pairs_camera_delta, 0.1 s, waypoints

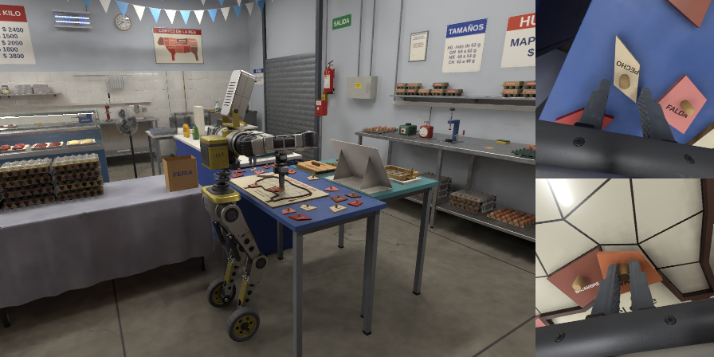R 81 41 1922, 2 96 27, 29 25 -92, 12. L -115 -113 2504, 3 96 28, 75 17 -64, 34. Base. Camera 629, -2 -96 -27

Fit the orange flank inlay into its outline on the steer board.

R: position x=+1 y=+9 z=+2 rotation rx=+0.1 ry=-0.1 rz=-0.1 grip=-12 | L: position x=+0 y=+0 z=-1 | base forward=+0 left=+0 turn_left=+0.0
